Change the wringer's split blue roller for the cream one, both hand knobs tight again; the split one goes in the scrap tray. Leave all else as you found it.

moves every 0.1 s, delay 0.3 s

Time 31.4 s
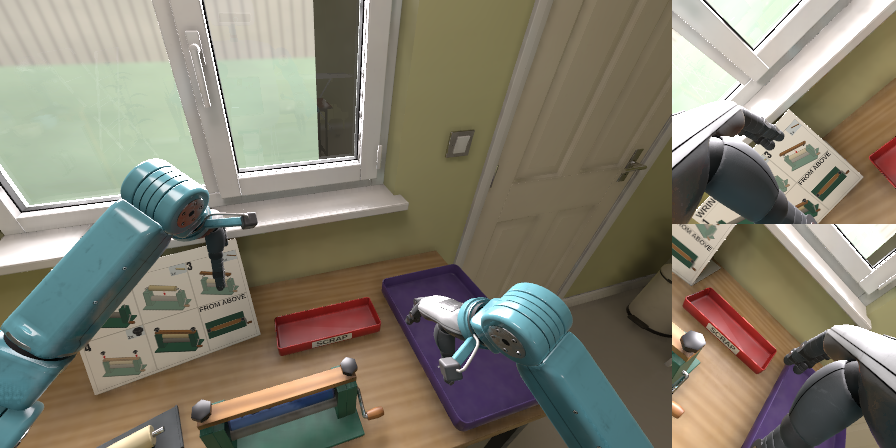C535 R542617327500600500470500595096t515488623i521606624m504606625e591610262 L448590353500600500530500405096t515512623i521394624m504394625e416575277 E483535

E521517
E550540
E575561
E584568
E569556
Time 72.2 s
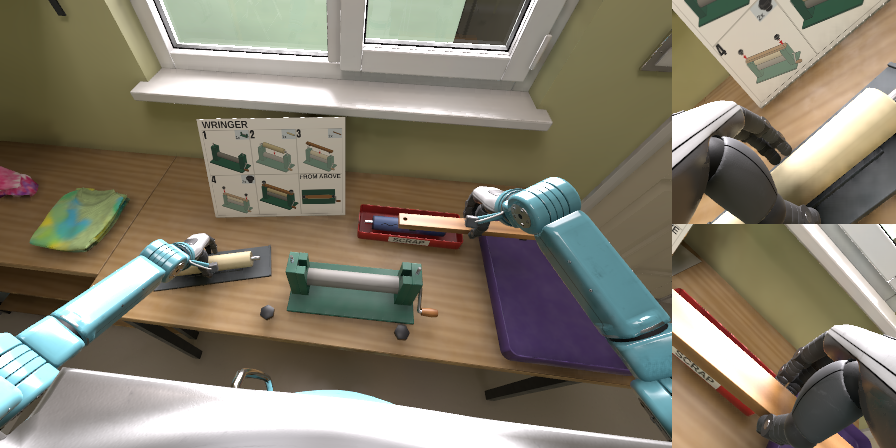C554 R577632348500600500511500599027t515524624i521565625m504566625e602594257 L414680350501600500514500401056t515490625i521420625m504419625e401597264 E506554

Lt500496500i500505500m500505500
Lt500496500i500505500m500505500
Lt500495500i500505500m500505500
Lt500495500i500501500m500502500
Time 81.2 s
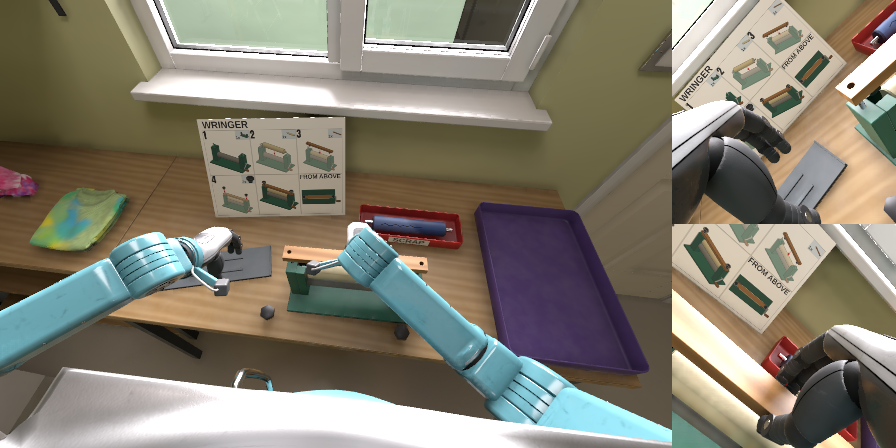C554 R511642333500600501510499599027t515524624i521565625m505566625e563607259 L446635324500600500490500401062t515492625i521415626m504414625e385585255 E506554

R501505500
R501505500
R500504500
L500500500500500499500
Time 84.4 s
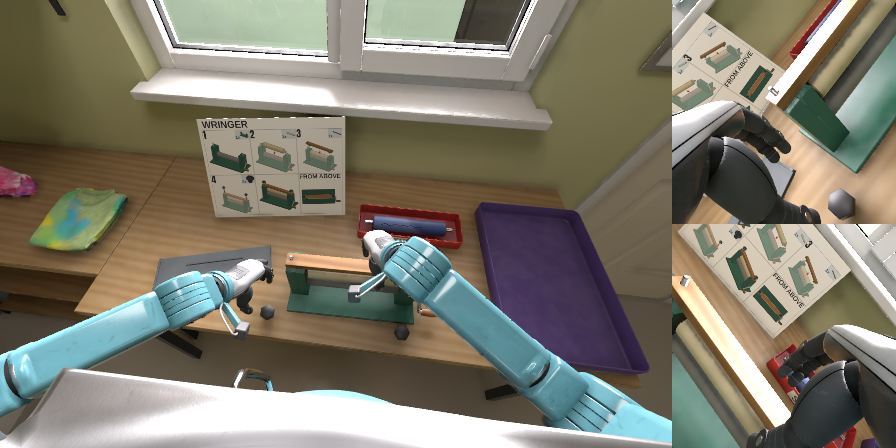C554 R524637320500600501477499597063t515508625i521585626m504586626e589604250 L458656316500600500462500407062t515492625i521415626m504414625e390591253 E506554

R522522479500482500500 L500519500500505500500
R517528484499482500500 L500516500500504500500
R511536489499482500500 L499514500500504500500
R506542494499482500500 L500512500500503500500
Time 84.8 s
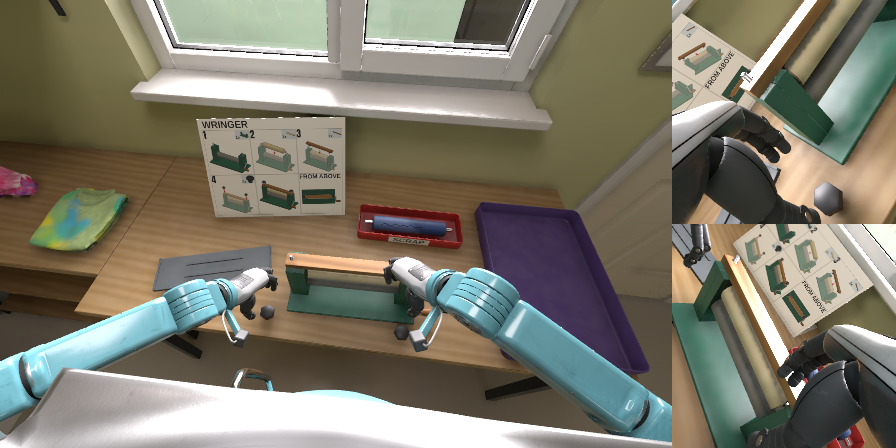C554 R536642308500600501452499588062t515508625i521585626m504586626e607596240 L458665316500600500455500411062t515492625i521415626m504414625e392593253 E506554

R503546497500482501500 L500510500500502500500
R501546499500483501500 L500507500500502500500
R500538500500486500500 L500504501
R500527501500490500500
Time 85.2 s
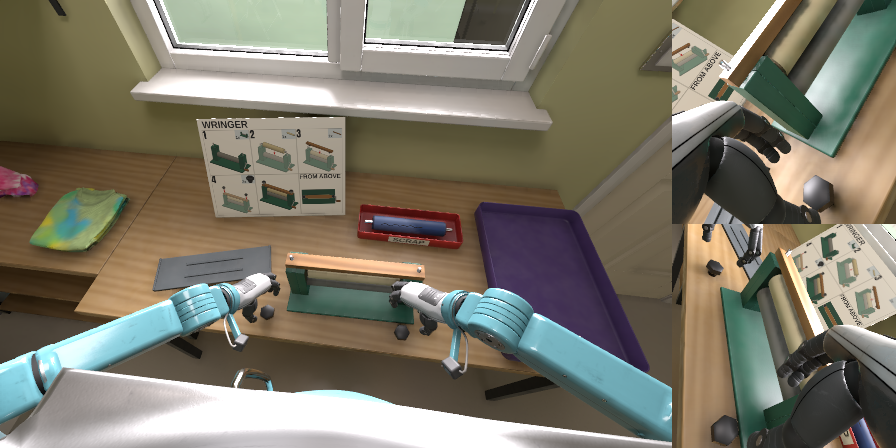C554 R540657304500600500431500572062t515508625i521585626m504586626e611593242 L458671316500600499450500413062t515492625i521415626m504414625e393594254 E506554

R500514500500495500500 L500500500
hold
hold
R500500500
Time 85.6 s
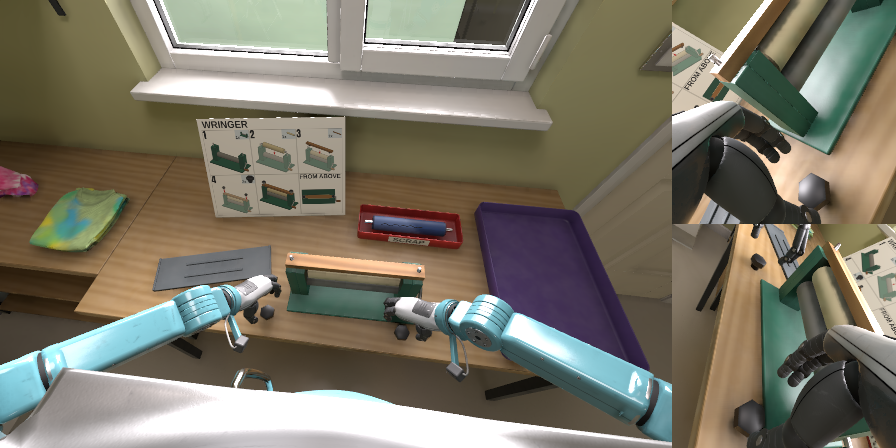C554 R541672304500600500419500559062t515508625i521585626m504586626e609593247 L458672316500600499449500414062t515492625i521415626m504414625e393594255 E506554

hold
R500505500t500504500i500496500m500495500 L500504500t500495500i500504500m500505500
R500512500500499500500 L500512500500501500500
R501518500i500496500m500495500 L500518500i500504500m500505500
R501521501500499500500t500504500i500495500m500494500 L499521501500501500500t500496500i500505500m500505500
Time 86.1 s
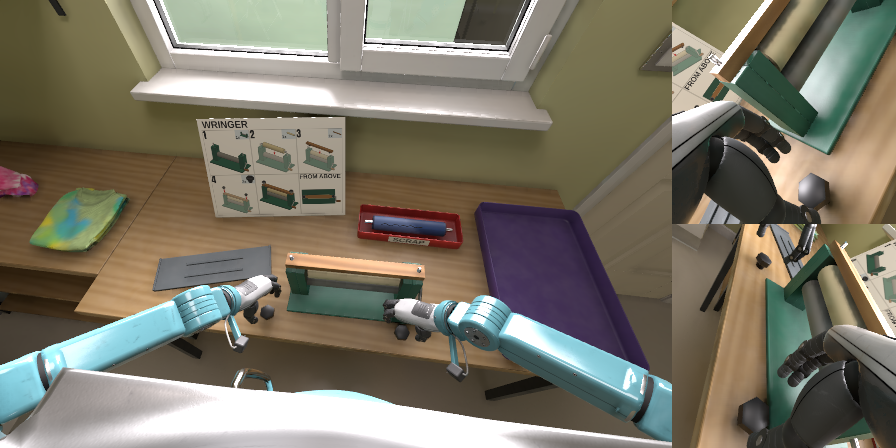C554 R541672304500600500419500559062t515508625i521585626m504586626e609593247 L458672316500600500449500414062t515492625i521415626m504414625e393594255 E506554

R500519501i500495500m500494500 L500519500500501500500t500496500i500505500m500505500
R500513500t500504500i500495500m500494500 L500513500t500496500i500505500m500505500
R500507500t499504500i500494500m500494500 L500507500t500496500i500506500m500505500
Rt499504500i500495500m500494500 Lt500496500i500506500m500505500
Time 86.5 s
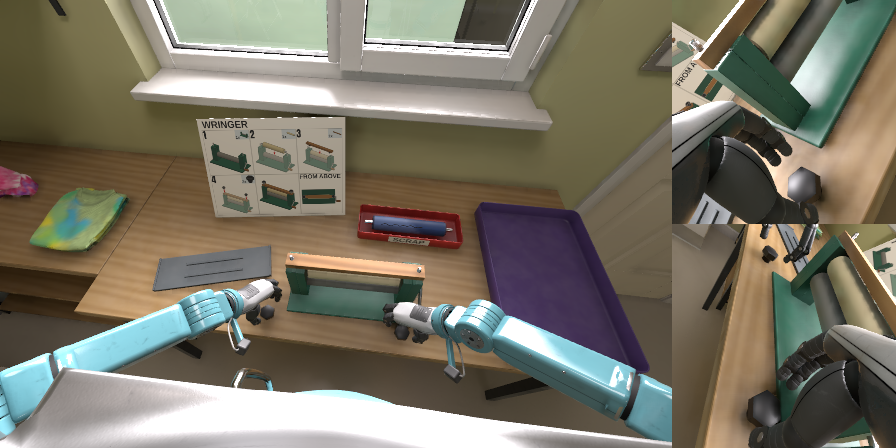C554 R541680304500600500418500557051t516513625i521579626m504579626e606595249 L457680317500600499448500415051t515487625i521421626m504421625e397596255 E506554

Rt500504500i500494500m500494500 Lt500496500i500506500m500505500
Rt500505500i500494500m500494500 Lt500496500i500506500m500505500
Rt500505500i500494500m500494500 Lt500495500i500506500m500505500
Rt500505500i500494500m500494500 Lt500495500i500506500m500505500
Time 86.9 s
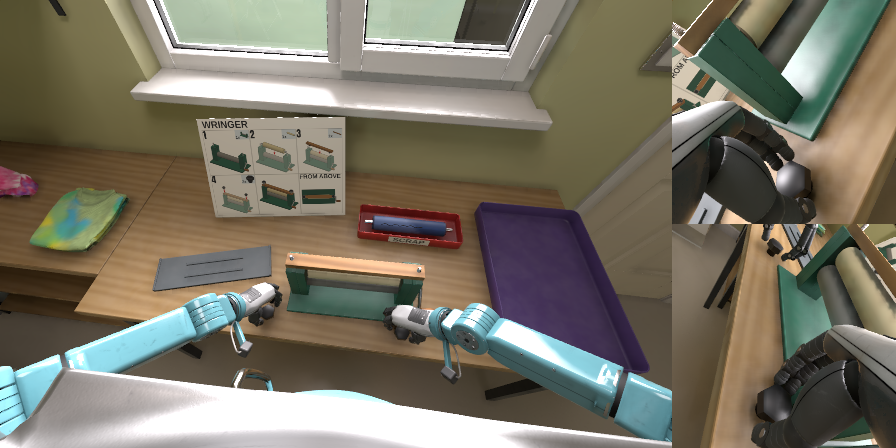C554 R541682304500600500418500557040t515517625i521573626m504571626e605596249 L458682317500600499448500415040t515482625i521428626m504427625e398597255 E506554

Rt500502500i500494500 Lt500495500i500506500m500505500
Ri500498500m500498499 Lt500499500i500501500m500505500
Rt500510498i500495498m500496498 Lt500493498i499505498m500501499
Rt501519496i500491497m500494497 Lt501485496i499509497m500503498
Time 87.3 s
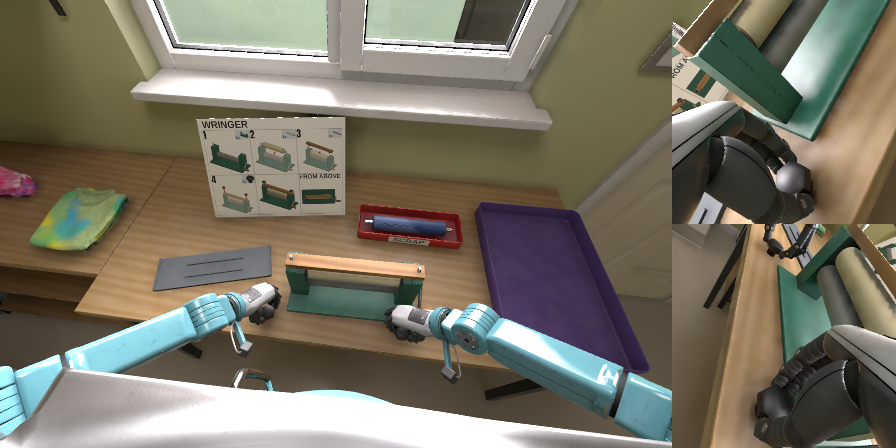C554 R541682304500600500418500557030t515521625i521566626m504566626e605596249 L458682317500600499448500415031t515478625i521433626m504433626e398597255 E506554

R500499500t502525493i500487495m500492496 L500499500t502477494i499514496m500505498
R500497500m500492497 L500497500t502477494i500515496m501507498
R500494500i499486496m500491497 L500494500
R500490500 L500490500i499515495m501507497
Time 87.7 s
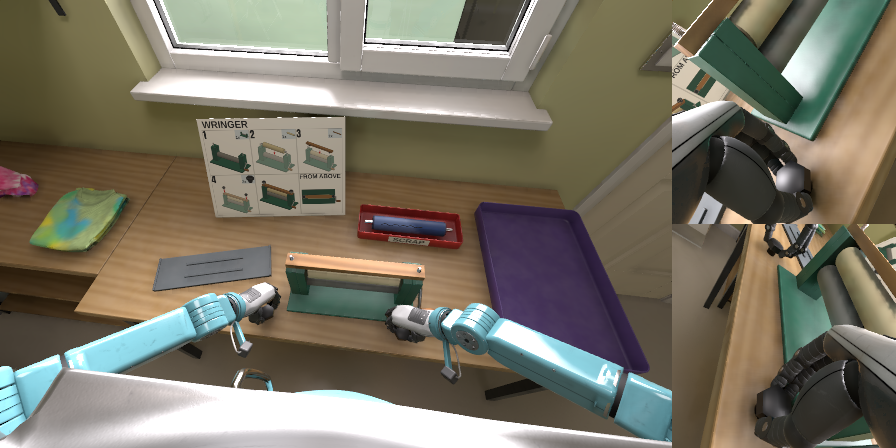C554 R541682304500600500418500557028t515522625i521565625m504565626e605596249 L458682316500600499448500415028t515477624i521434626m504434625e397597255 E506554

R500482500499497500500 L500482500500499500500m500507497
R500473500499492500500 L500472500500496500500
R500464500500486500500 L500462500500494500500
R500457500500483500500 L501453500500492500500e486488497
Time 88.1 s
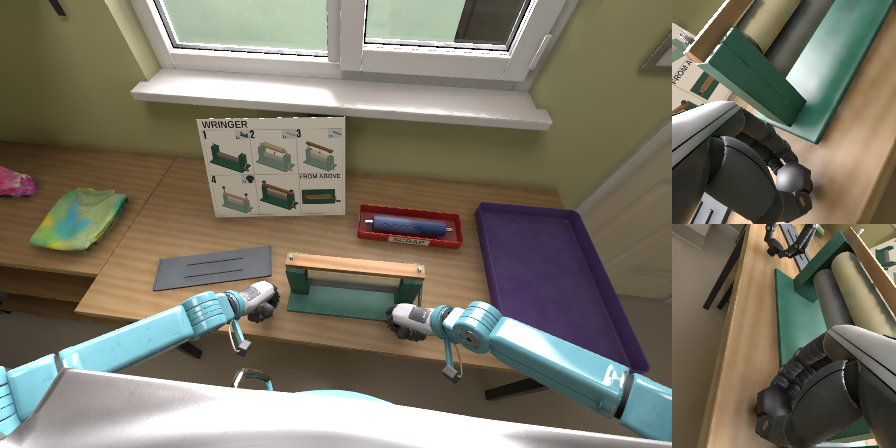C554 R541678304500600500417500556027t515523624i521565626m503565626e607594249 L457678317500600499448500415027t515477624i521435626m504434625e395596255 E506554

R500453500500482500500 L500448500500490500500
R500452500499481500500 L500446500500490500500
R500452500499481500500 L502447502500490500500
R500453502499481501500 L506448506500489500500
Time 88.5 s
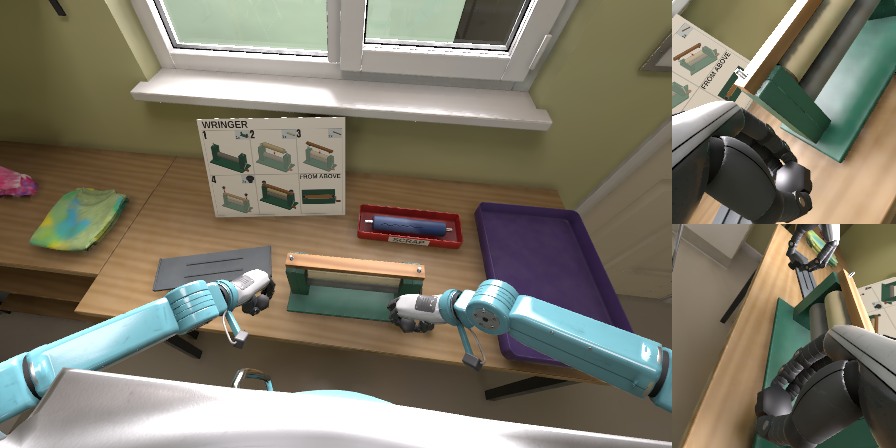C554 R541661304500600500407500537027t515523624i521565626m503565626e614585255 L458659317500600500458500409027t515477624i521435626m504434625e390591253 E506554

R502458507499481500500 L514456515500488500500
R504465514500481500500 L524469527500488500500
R506474523500480500500 L531483536500489500500
R508483532499481500500 L535493539500490501500e549520536
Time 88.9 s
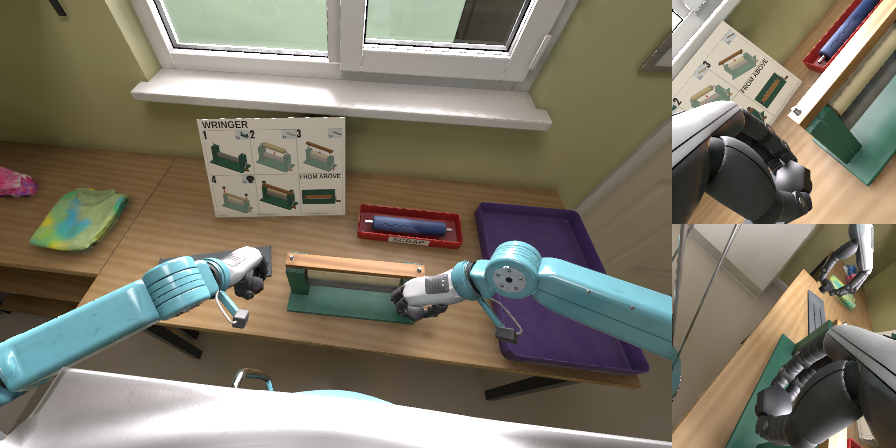C554 R541642305500600500401500510027t515523624i521565626m503565626e618576261 L460638319501600500473500404027t515477624i521435626m504434625e391592256 E506554

R510491539499481500500 L530503532500492501500e541513529
R511497543500481500500 L519512521500495500500
R509504536500484500500 L508514509
R506512523500491500500 L502508503
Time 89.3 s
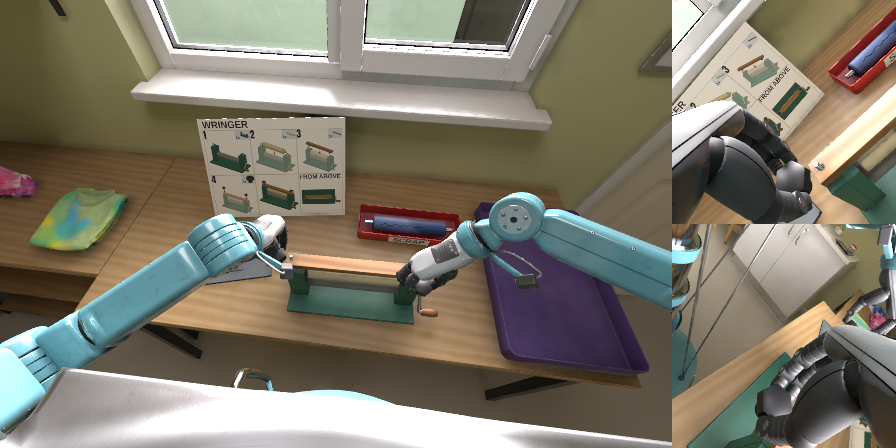C554 R545634317500600500402500482027t515523624i521565626m503565626e613573272 L473634334500600500488500401027t515477624i521435626m504434625e409600269 E506554

R503514511500496500500
R502508504
hold
R500500500501500499500 L499500500500499500500
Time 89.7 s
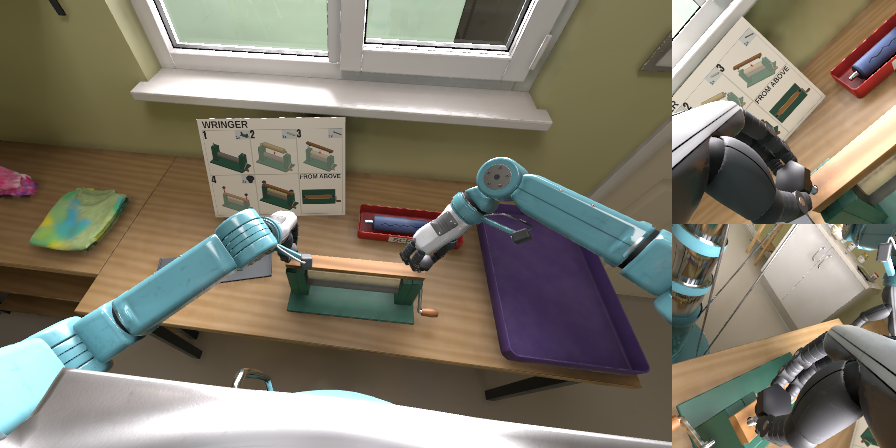C554 R547638328499600499406499467027t515523624i521565626m503565626e604574280 L475638336501600500489500401027t515477624i521435626m504434625e413601270 E506554

hold
hold
Rt501522494
hold
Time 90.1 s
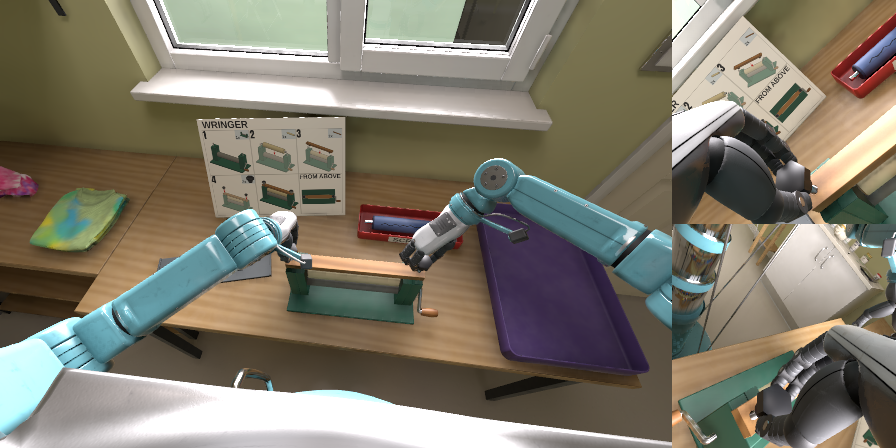C554 R548638328500600500406500467027t515523624i521565626m503565626e604574281 L475638336501600500490500401027t515477624i521435626m504434625e413601270 E506554

R500501500e500497502 L500501500
R500504501 L501503501500500499500
R500505501499500501500 L501505501
R500506500 L500505500500500499500
R500506500 L500505500
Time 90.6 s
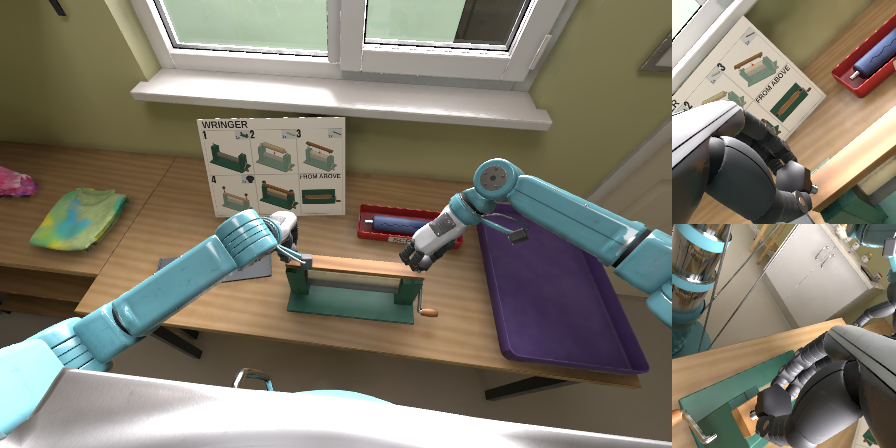C554 R548639328500600500406500467027t515523624i521565626m503565626e604573281 L475639336501600500490500401027t515477624i521435626m504434625e413601270 E506554

R500506500 L500506500
R500506500 L500506500
R500504500 L500505499
R500502500500511500500 L500503499500511500500
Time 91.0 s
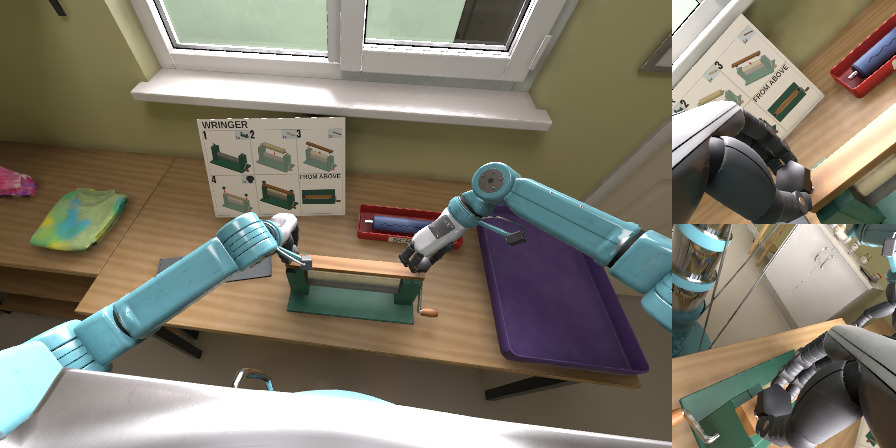C554 R548641328499600499406499467027t515523624i521565626m503565626e602575281 L475641337502600500490500400027t515477624i521435626m504434625e413601269 E506554

R500502500500529499500 L501501499500529500500
R501502501500543499500 L501501498500543500500
R501502501500548500500 L501501498499548500500
R501502500501549500500 L501501498499548500500
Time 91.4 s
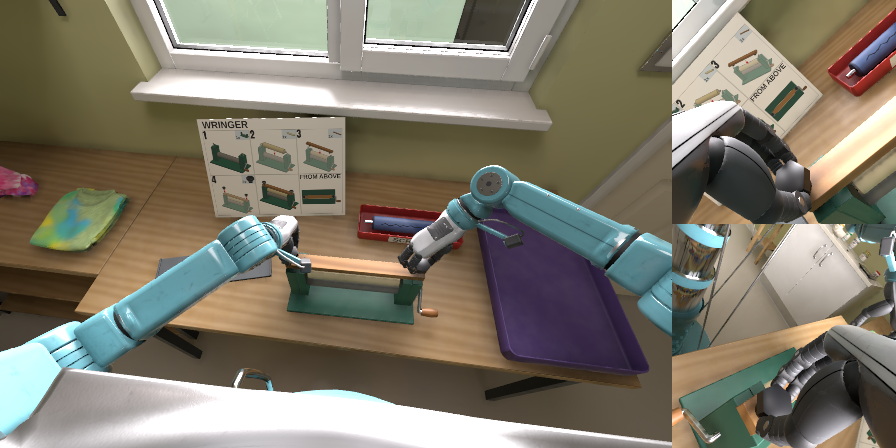C554 R547642328499600499403499477027t515523624i521565626m503565626e606575278 L475642337502600500479500402027t515477624i521435626m504434625e408599270 E506554

R501502500501547500500e514510471 L500501498499547499500
R501501500500538501500e504518473 L500500499499538499500
R501500500500521501500 L500500500500520499500
hold
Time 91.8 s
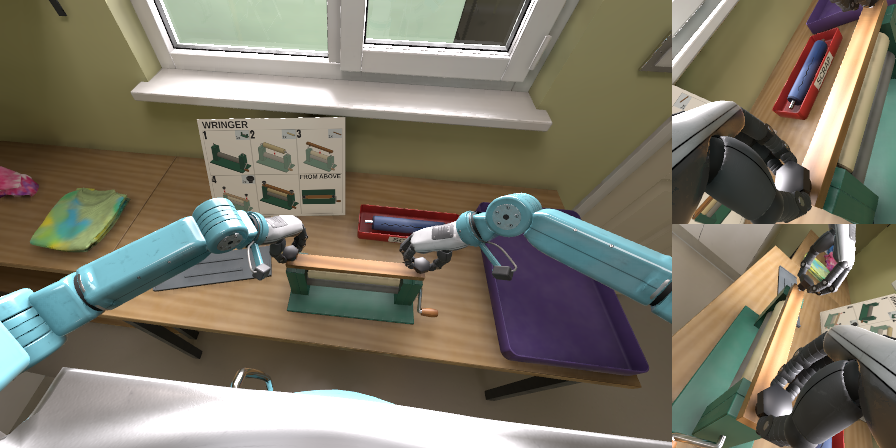C554 R548642329500600500410500543027t514523624i521565626m503565626e614577266 L476642336501600499423500437027t514476624i521435626m504434625e399586280 E506554

L500500499500501500500
R500501500500501500500t502516496i499489496m501492497
Ri499489497
Rt502517496
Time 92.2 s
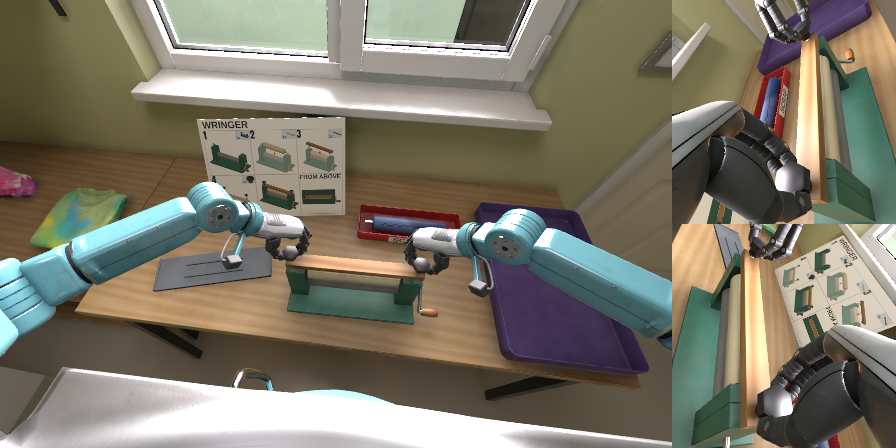C554 R548642329499600500424500565027t514523624i521565626m503565626e614580262 L476642336501600499409501459027t515477624i521435626m504434625e398584283 E506554

R501500499t502515497i500491497m501494498 Lt503482496i500512496m500505498
R502500499t501506499i500496499m500498499 L499500500t501493499i500505499m500502499
R502500499500500499500t500499500i500501500m499500500 L498499500501500501500t500501500i500499500m500499500
Rm500501500 Lm500499500
R500500500t500498500i500501500m500501500 L500500501t500502500i500499500m500499500
R498500502t500497500i500501500m500502500 L502500502t500503500i500499500m500498500
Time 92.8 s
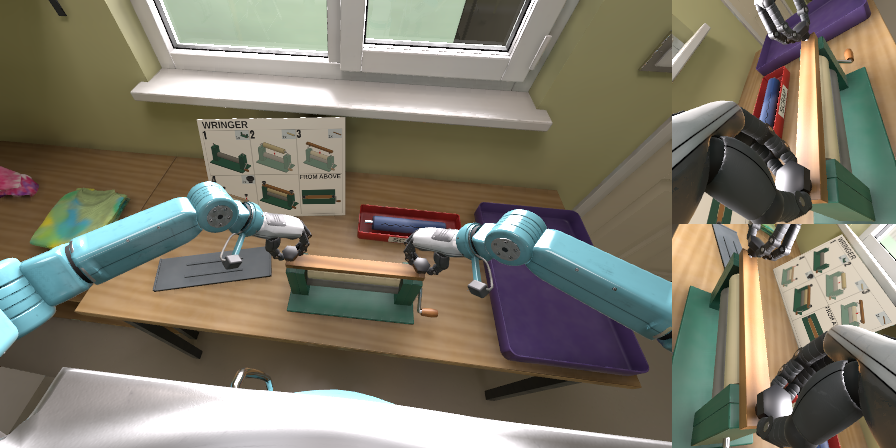C554 R548642329499600500424499565029t514522624i521566626m504566626e614580262 L476642336501600499409501459029t515477624i521434626m504433625e398584283 E506554

R496500503t500495500i500505499m500505499 L504500504t500505500i500495500m500495500
R492499501500497500500t501492500i500510500m500511499 L504500507500497500500t500509500i500490500m500491500
R488499498500494500500t501493500i500509500m501509499 L504499512500494500500
R480500498500492500500t502495500 L507499519500492500500t500505500
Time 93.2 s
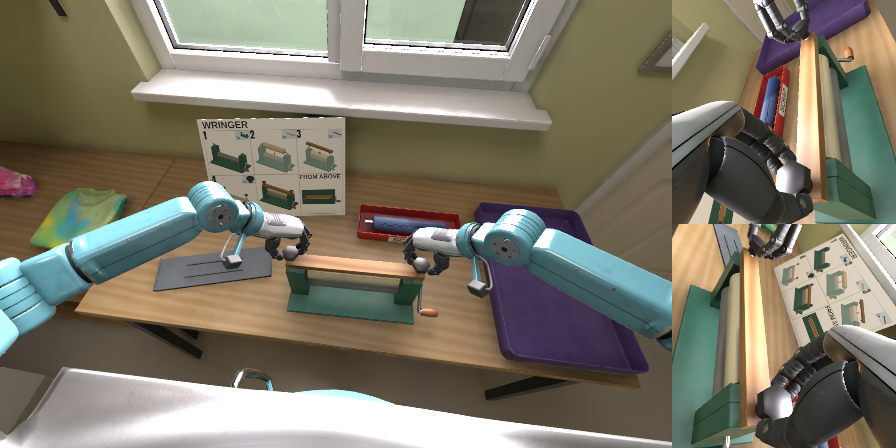C554 R547642329500600500424500565034t514519624i521568626m503568626e614581263 L476642337500600499409500459034t515480624i521432626m504431625e399584284 E506554

R475500501500492500500 L512500523500492500500t500502499i500499499
R477500511500492501500t502503500 L520500517501492500500t499498499
R485500521500492501500t501506500 L525500505501492500500t500494500
R500500524500492500500t498508500 L522500490500492500500t503491500
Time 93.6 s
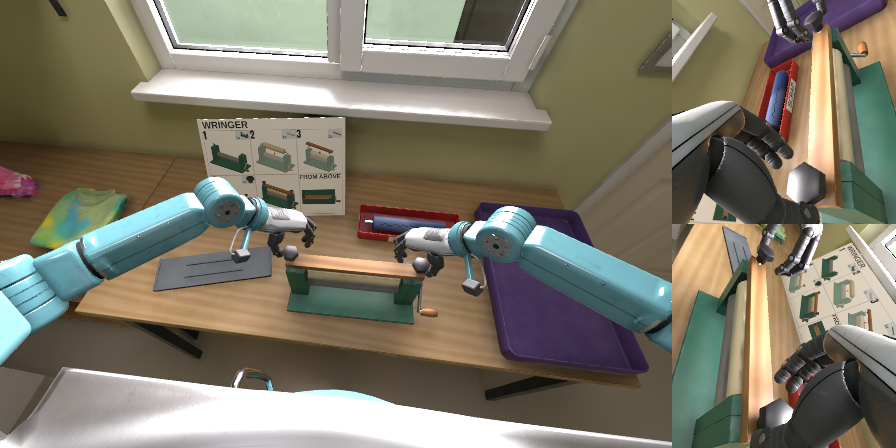C554 R541642329500600500419501559055t514508624i521577626m504578625e610582267 L478642343500600499413499452055t515492624i521422626m504423625e404585287 E506554

R516500522501492499500t492508500 L515500478499492499500t508491501
R527501508501492500500t490502500 L500502472499492499500t512496501
R529502492500491500500t491495500 L483503476500491500500t511504501
R519502478500491500500t496492500 L472503491500491501500t506508501
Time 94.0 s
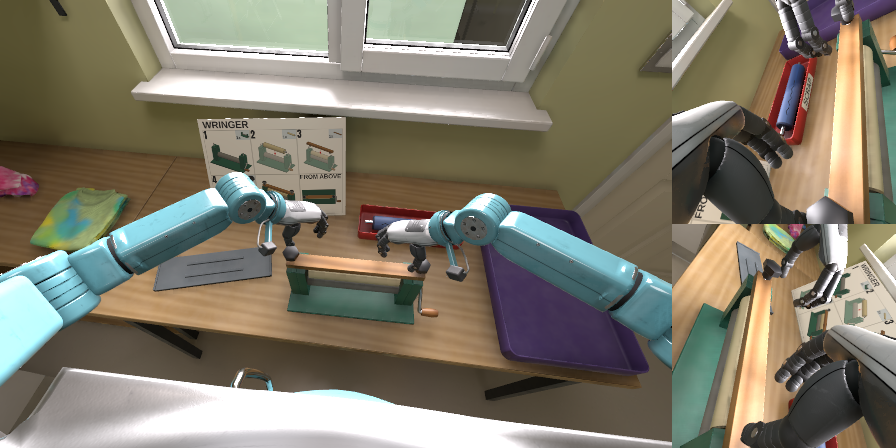C554 R537642336500600499413500549045t523518624i521577626m504578625e605581273 L486642344500600500418500442045t507483623i521423625m504422625e409589286 E506554

R504501471500492500500t500491500 L470502507500492501500t501509501
R489501474500492500500t503493500 L479501521500492500500t497508501
R478501482499492500500t506497501 L491501528500492500500t494505501
R473501497499492500500t507501501 L507500527501492500500t492499500
